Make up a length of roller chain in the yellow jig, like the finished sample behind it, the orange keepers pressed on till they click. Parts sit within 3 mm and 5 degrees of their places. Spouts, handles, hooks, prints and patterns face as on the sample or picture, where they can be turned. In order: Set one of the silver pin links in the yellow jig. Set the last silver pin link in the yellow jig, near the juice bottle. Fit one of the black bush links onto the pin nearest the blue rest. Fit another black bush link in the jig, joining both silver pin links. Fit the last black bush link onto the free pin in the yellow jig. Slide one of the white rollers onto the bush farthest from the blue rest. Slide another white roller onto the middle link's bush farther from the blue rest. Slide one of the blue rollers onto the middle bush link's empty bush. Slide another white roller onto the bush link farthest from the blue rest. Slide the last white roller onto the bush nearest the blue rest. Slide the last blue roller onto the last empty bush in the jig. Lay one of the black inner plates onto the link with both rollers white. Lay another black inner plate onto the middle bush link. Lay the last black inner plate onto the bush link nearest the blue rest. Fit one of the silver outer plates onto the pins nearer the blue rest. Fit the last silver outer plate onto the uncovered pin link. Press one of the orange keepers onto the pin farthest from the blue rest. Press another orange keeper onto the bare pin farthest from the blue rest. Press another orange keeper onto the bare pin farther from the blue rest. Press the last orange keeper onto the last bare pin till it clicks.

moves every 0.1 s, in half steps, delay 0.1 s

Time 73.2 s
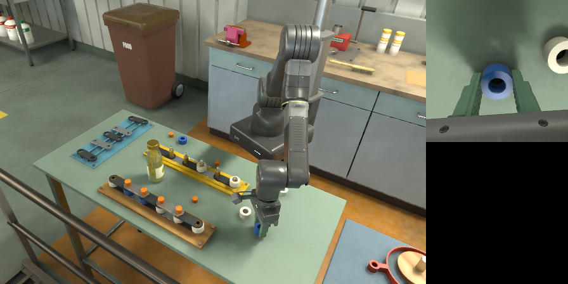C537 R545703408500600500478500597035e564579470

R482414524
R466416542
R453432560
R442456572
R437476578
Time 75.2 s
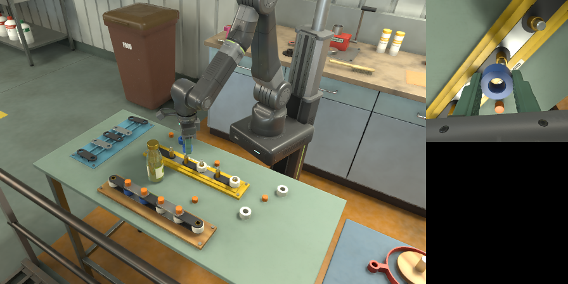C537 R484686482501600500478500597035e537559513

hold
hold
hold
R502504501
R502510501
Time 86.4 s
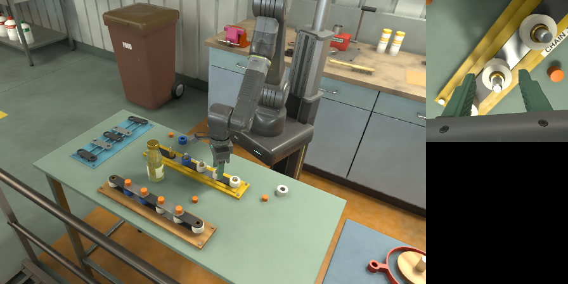C537 R514692464500600500478500597051e551558505

R561440488
R590468479
R604488477
R605496475
R605500475
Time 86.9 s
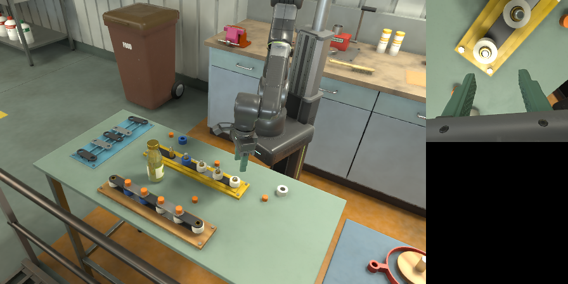C537 R537683458499600500478500597051e563554513

R605502475
R604510477
R601524478
R586546481
R566564484
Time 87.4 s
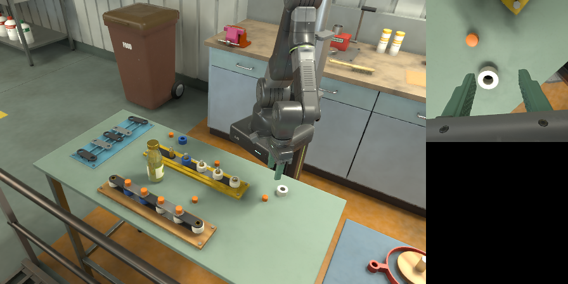C537 R562687452499600500478500597051e572555510

R540564490
R518552496
R503528502
hold
R499500502
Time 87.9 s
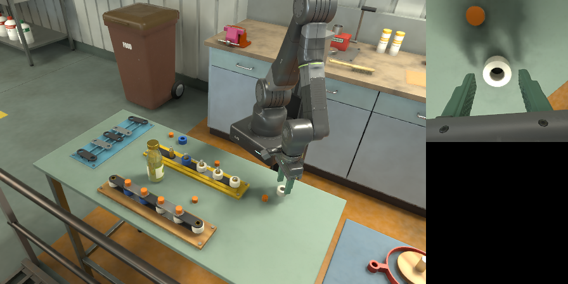C537 R570699451500600500478500597051e578561497

hold
hold
hold
R499512502
R499526502
R499530502
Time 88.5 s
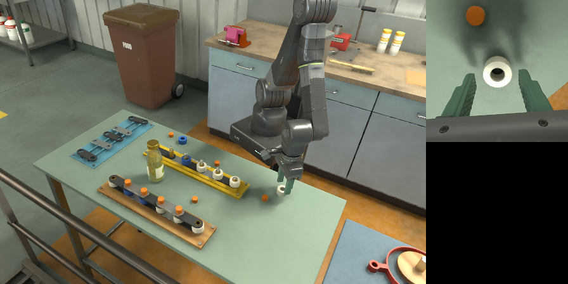C537 R570700450500600500478500597051e578561495

R499526502
R498514503
hold
hold
hold
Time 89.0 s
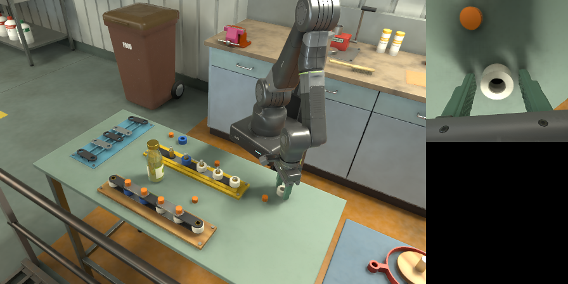C537 R570706451500600500478500597051e579564490

R500500500500500500460
R500500500500500500460
R500498503500500500460
R500498503500500500462
hold
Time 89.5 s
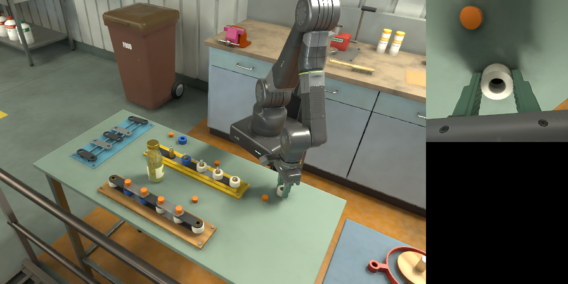C537 R570706450500600500478500597035e579564490

hold
R499488502
R496468502
R488442506
R473420513
R452418522
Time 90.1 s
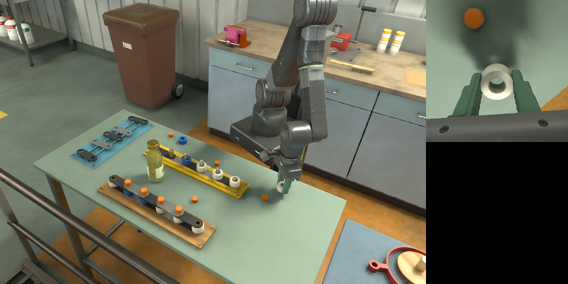C537 R569699451500600500478500597035e577561497

R429434532
R413456540
R404478543
R400492545
R398500544
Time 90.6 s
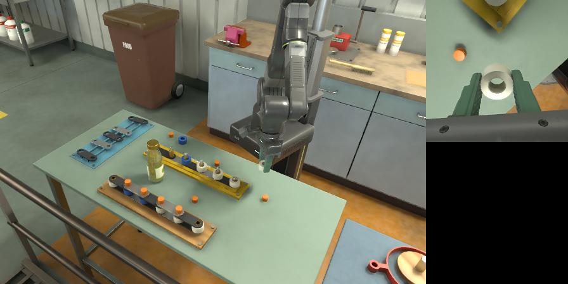C537 R549684459501600500478500597035e567553515

R398502544
R398500544
R397500546
R397502546
R400502545
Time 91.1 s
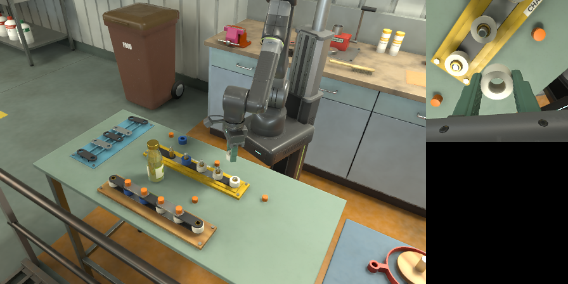C537 R522684471501600500478501597035e558553517

R398500544
R398500544
R398502544
R398502544
R398502547
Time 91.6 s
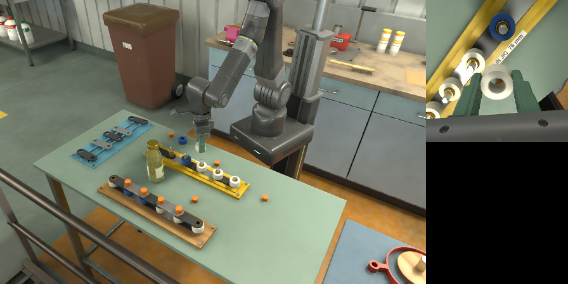C537 R494684483500600500478501597035e545555517

R398502544
R398502544
R401508544
R404516543
R421524536
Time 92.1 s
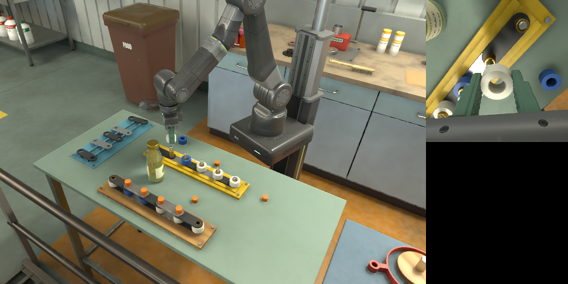C537 R467684496500600500478500597035e528561518

R449532522
R477528511
R493512502
hold
R503498500
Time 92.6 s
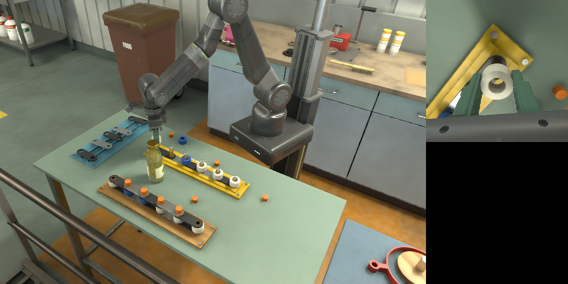C537 R454691501500600500478500597035e517566517

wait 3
R503500500
hold
R503498500
hold
R503498500
hold
R502504501
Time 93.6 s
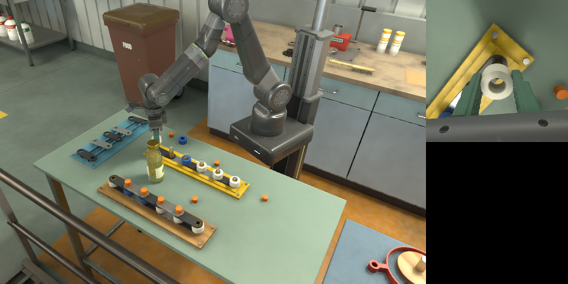C537 R454691501500600500478500597035e517566517

R502508501
R502512501
R502516501
R503528502
R503538502
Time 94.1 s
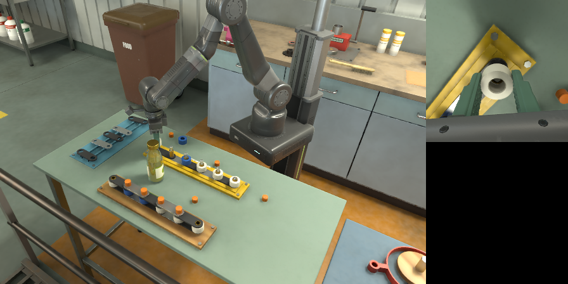C537 R454695501500600500478500597035e515568516

R502530501
R503516500
hold
hold
R502500501
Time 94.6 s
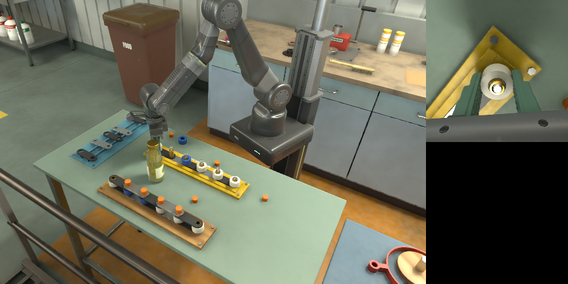C537 R454700501500600500478500597035e512570514

hold
R502500501500500500516
hold
hold
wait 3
R502494501
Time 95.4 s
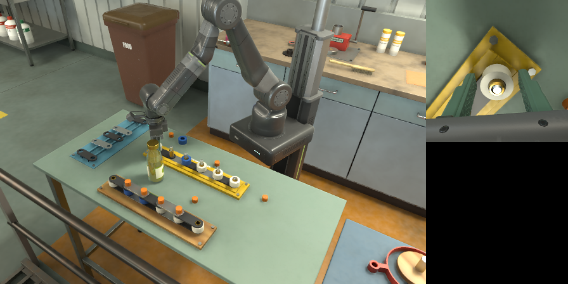C537 R454701501500600500478500597051e512571514

R502476501
R505458504
R527446520
R552446541
R567464557
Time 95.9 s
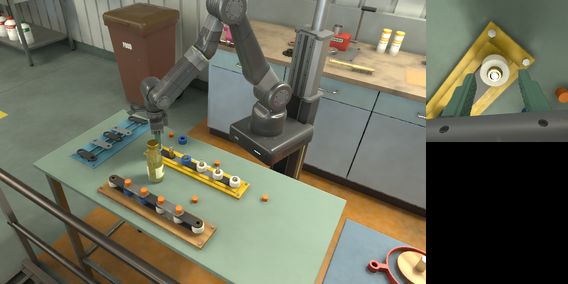C537 R458691504500600500478500597051e521563519

R576490566
R575520563
R567540554
R542548534
R519544514
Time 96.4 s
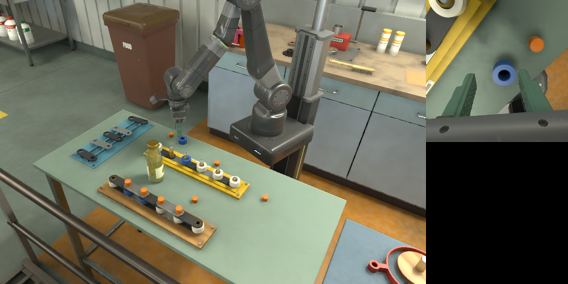C537 R475693519500600500478500597051e528559526

R506526505
R502508501
hold
hold
R502512501
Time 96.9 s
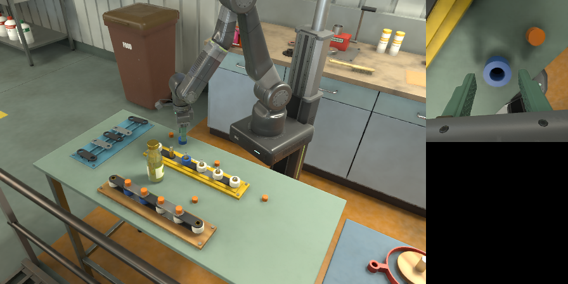C537 R477699521500600500478500597051e524561524

R502526501
R500530500
R500526500
R503514500
R503504500
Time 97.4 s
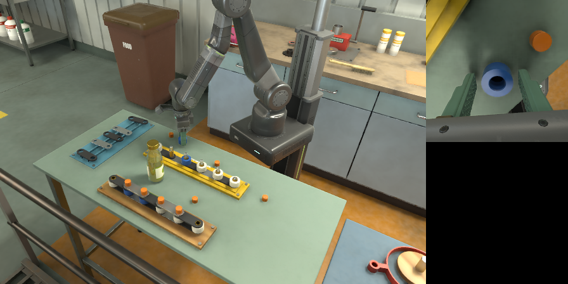C537 R477705521500600500478500597051e519564522

hold
hold
R502498501500500500460
R502498501500500500460
R502498501500500500460
R502500501500500500461
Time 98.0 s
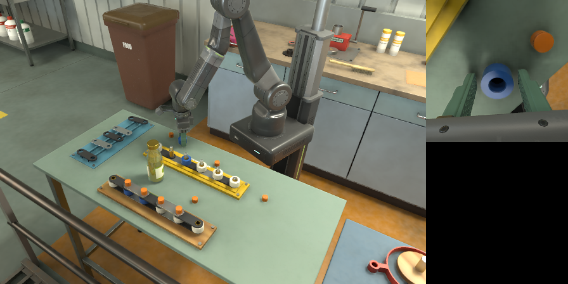C537 R477706521500600500478500597036e518564522

hold
hold
R501490498
R501476498
R501454496
R499434492
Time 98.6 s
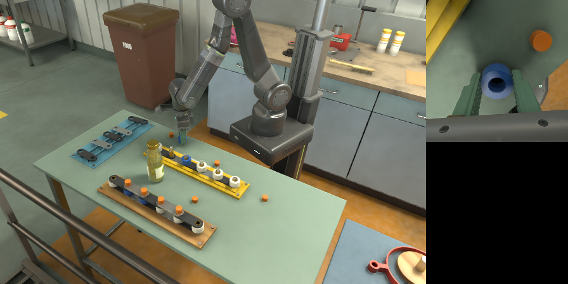C537 R477704521500600500478500597035e520563522

R495422479
R490424460
R485440442
R480464426
R476486418
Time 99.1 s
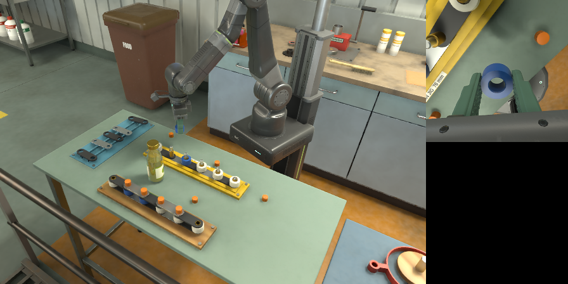C537 R475685512500600500478500597035e534557526

R474502417
R481510431
R488518456
R494516478
R499508492
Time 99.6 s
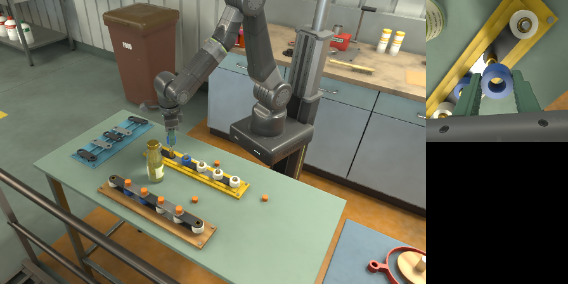C537 R469686493500600501478500597035e529561516

hold
hold
hold
hold
R502502501
R502508501
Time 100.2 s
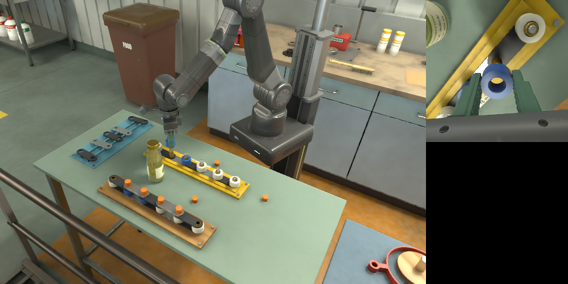C537 R469687492500600500478500597035e528561515

R503512502
R503516502
R502526501
R503536500
R503540500
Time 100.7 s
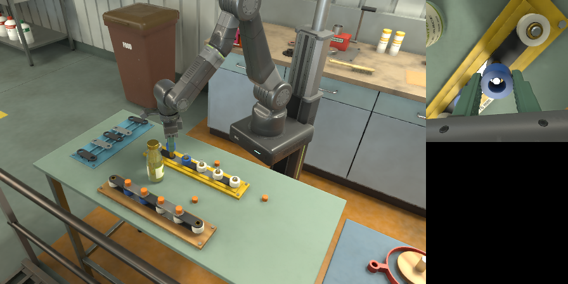C537 R469694492500600500478500597035e524564512

R502538501
R502526501
R502514501
hold
R502500501
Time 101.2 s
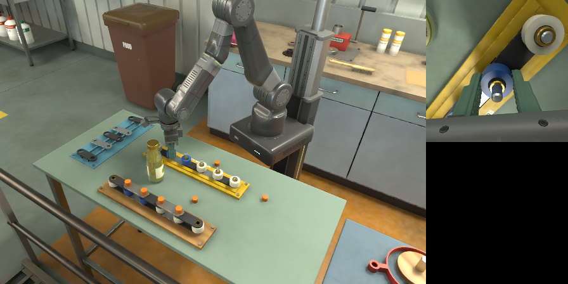C537 R469700492500600500478500597035e521567510

hold
hold
R502500501500500500512
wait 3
R502498501
hold
R502486501
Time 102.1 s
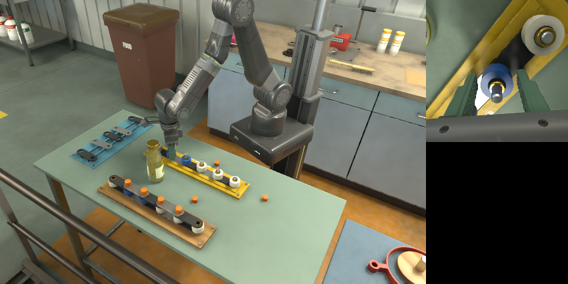C537 R469700492500600500478500597047e521567509

R502466501
R494444505500504500500
R479428512500510500500
R456434522500516500500
R428460537500522500500
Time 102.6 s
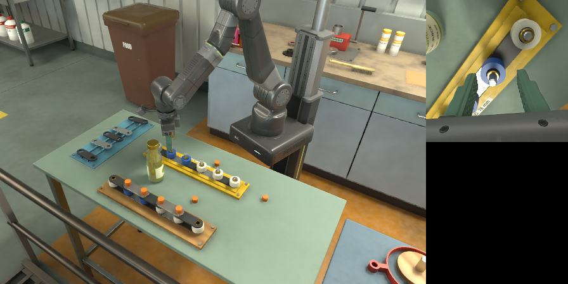C537 R465687493500600500483500598047e526563514

R410484545500526500500
R403494548500528500500
R404496549500528500500
R406498550502528501500
R406500550502528501500
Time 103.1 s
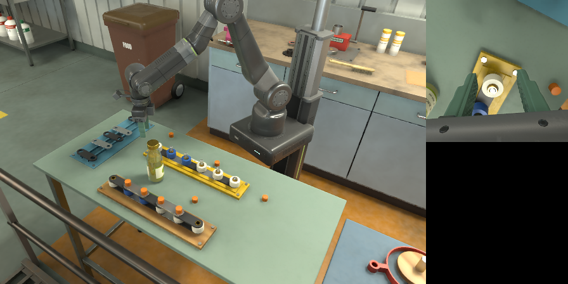C537 R437684507501600500511500599047e510570520

R406500547500528503500
R406504547499526502500
R408514547500526500500
R416532543502528501500
R431554533500528503500
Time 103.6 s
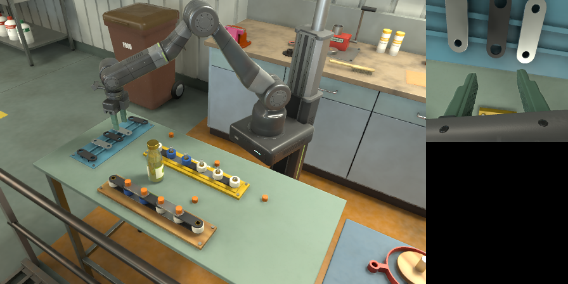C537 R414686519501600500534500594047e496580524

R453564523500522503500
R477558511500516500500
R495536504500510500500
R502514501500504503500
hold
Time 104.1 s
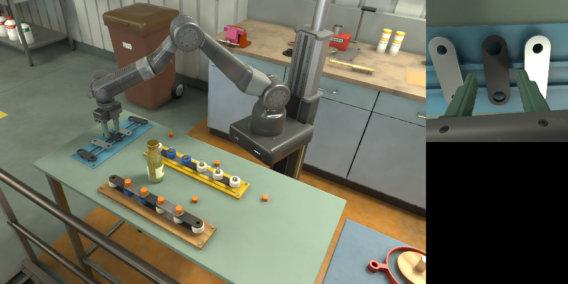C537 R404700523501600500548500587047e484593525

hold
hold
R503498500500500500492
hold
hold
hold
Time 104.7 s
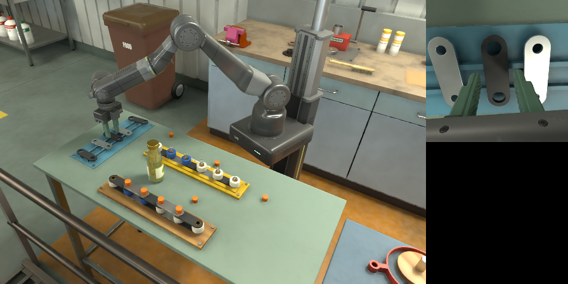C537 R405700523500600500548500587039e484593525

R503502500
R503510500
R503514500
R501514498
R501510498
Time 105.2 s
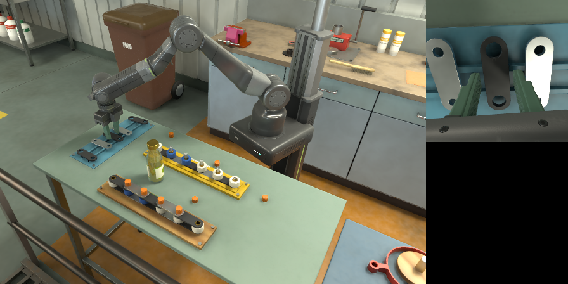C537 R405703523500600500548500587039e483594525

R503504500
hold
hold
hold
R503498500500500500461
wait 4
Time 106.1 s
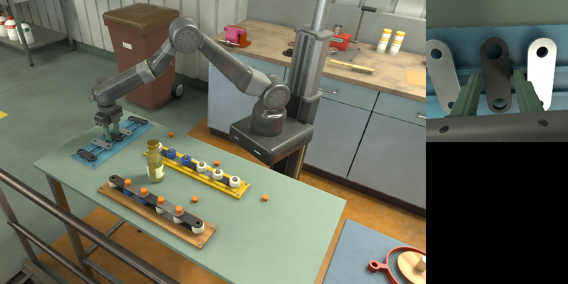C537 R405704523500600500548500587033e483595525

hold
R503488500
R506468499
R514444495
R527422490
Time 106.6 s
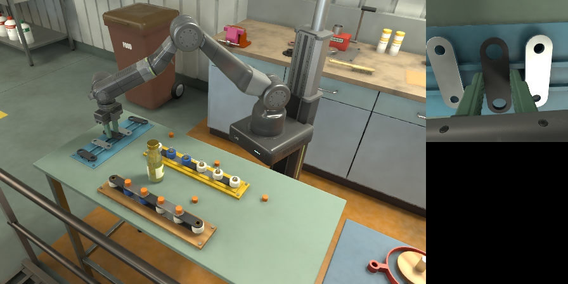C537 R406698523500600500548500587030e485591525

R546418482
R569432471
R584456463500502500500
R593476462
R597490460
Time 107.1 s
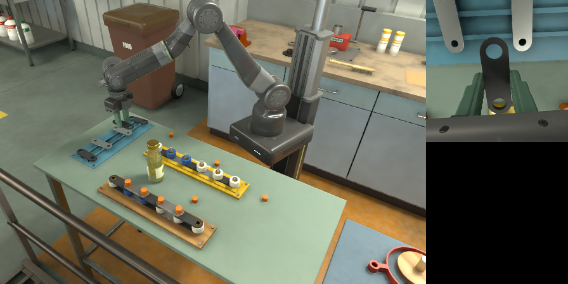C537 R424683515499600500549500587030e502574523

R600494459
R600496459
R598498458500502500500
R596498457
R595498456
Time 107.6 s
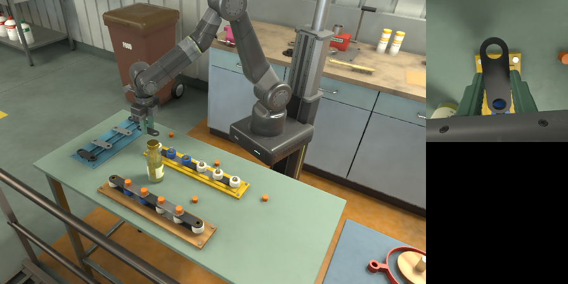C537 R448683504499600500550500587030e517566520

R595498456498502499500
R594498453
R594498450
R592498449
R591498448501502498500
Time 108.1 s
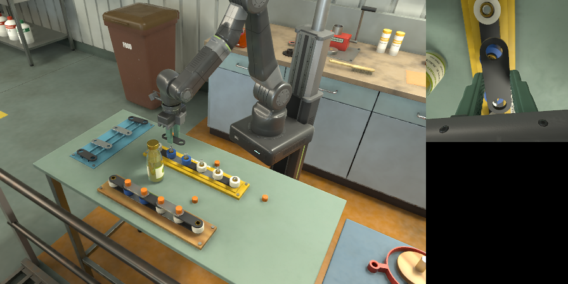C537 R474683491499600500551500586030e533559518

R589498446
R589498444
R587498442
R585498441498502499500
R585498438
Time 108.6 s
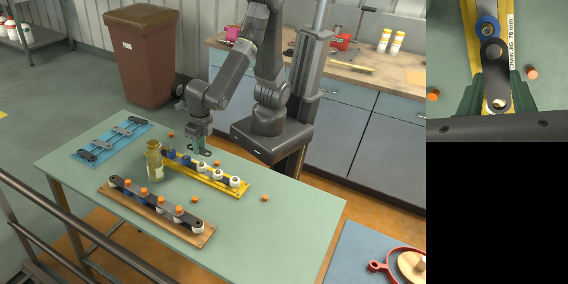C537 R498683476500600501552499585030e546556515

R584502440
R581510440
R567516450
R547522467498502499500
R525520483
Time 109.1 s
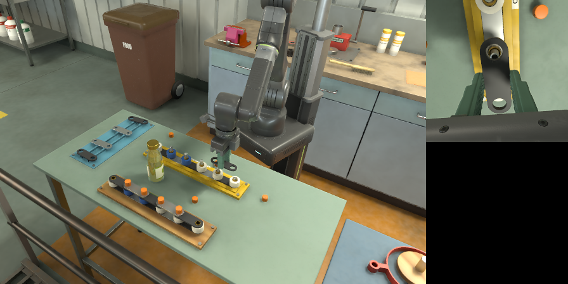C537 R520686460500600500553500585030e555556508

R508510493
R501500498500500500500
hold
hold
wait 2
R498498503
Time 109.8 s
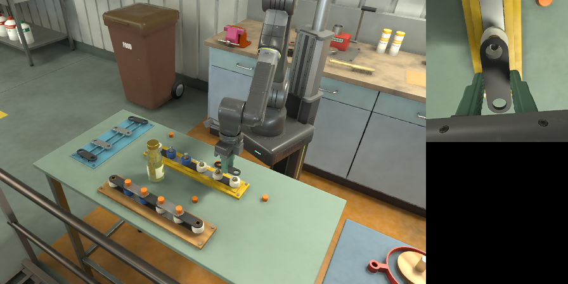C537 R521687459500600500553500585030e555557506

hold
hold
hold
R500504503
R500510503
R500514503
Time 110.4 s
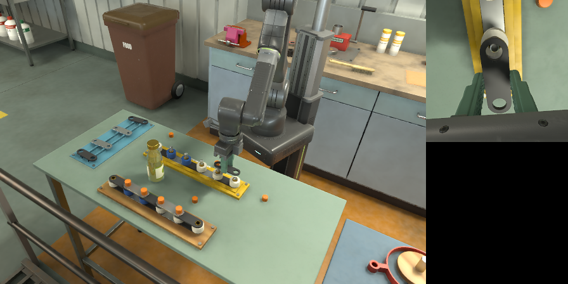C537 R521688459500600500553500585030e555557506

R502516501
R502524501
R499528502
R499522502
R500514503
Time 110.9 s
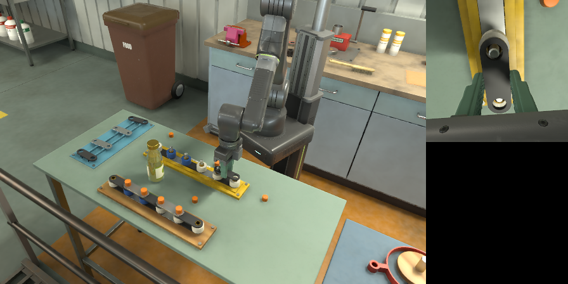C537 R520695459500600500553500585030e552560500

hold
hold
hold
R500500500500500500515
hold
hold
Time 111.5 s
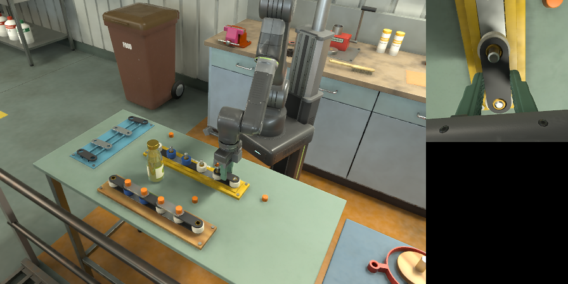C537 R520696459500600500553500585030e552560499

R500500503
hold
hold
R500494503
R500478503
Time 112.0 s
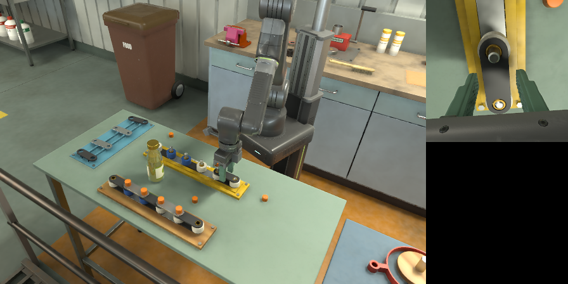C537 R520696459500600500553500585045e552560499

R496458505
R477448525500498500500
R453448550
R436464567500498500500
R427482575500496500500
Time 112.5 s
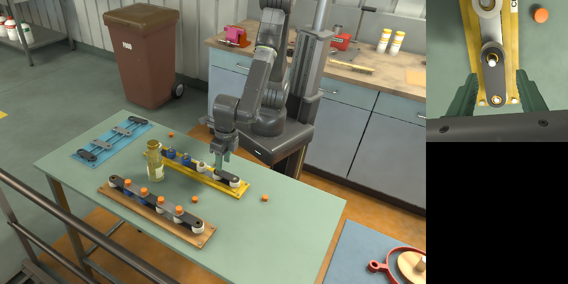C537 R513685466500600500552500585045e552555513

R423494577500496500500
R423498577502496501500
R425500579
R425500579502496501500
R423500577
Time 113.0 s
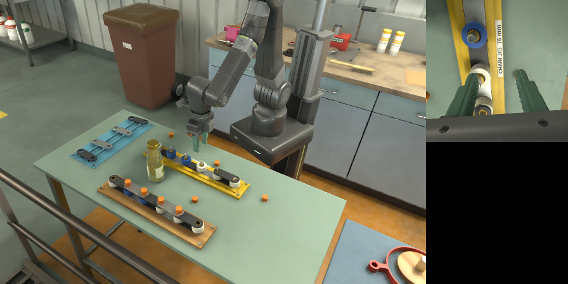C537 R493683487500600500550500587045e544555520

R423500577500496500500
R423502577
R423502577500498503500
R423500577500496503500
R423500577502496501500
